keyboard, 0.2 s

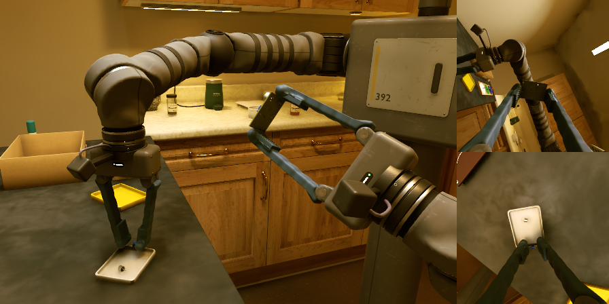R -158 315 515, 0 100 0, -98 0 21, 18. L 61 91 436, -66 -35 67, 52 -85 6, 48. Camera 345, 0 30 95, 100 -1 0

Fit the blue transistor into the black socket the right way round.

R> d2 r2 w1 k1 q11 j1 L> x9
